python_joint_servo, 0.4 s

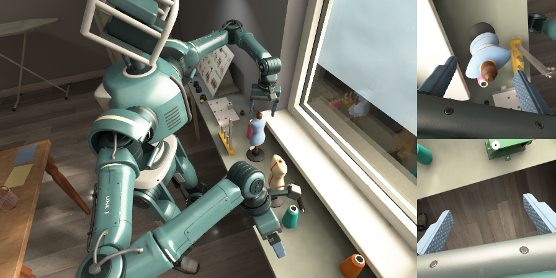R joints 88 72 -81 121 -105 86 22, 446 -319 334, 33 -7 -94, 42 -88 22, 100. L joints 96 55 -98 114 -84 86 -29, 401 219 288, -6 -2 -100, -100 -4 6, 80. Torso joints 484. Base. Camera 391 -597 941, -20 68 -71, 98 20 -8
right.servo_j([1.529, 1.250, -1.417, 2.110, -1.830, 1.508, 0.383])
right.gripper.move(0.100)
left.servo_j([1.679, 0.956, -1.711, 1.997, -1.469, 1.510, -0.501])
left.gripper.move(0.080)
torso.move(0.484)
base.move(0.000, 0.000, 0.000)

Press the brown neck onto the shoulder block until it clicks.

left.servo_j([1.690, 1.168, -1.721, 2.114, -1.553, 1.528, -0.290])
left.gripper.move(0.074)
